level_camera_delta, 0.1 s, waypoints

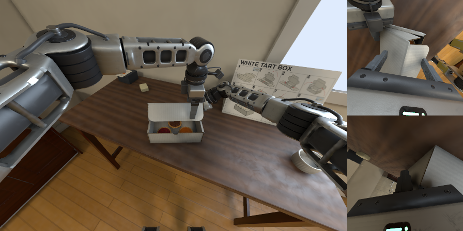R 75 427 477, -77 63 11, 34 56 -76, 0. L 71 314 354, 0 100 4, 2 4 -100, 90. Base. Head 0 46. Camera 494, 0 72 70, 100 0 0

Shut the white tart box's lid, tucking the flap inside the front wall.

R500501500500500500500 L500509500501500500492 B500500500 E502499
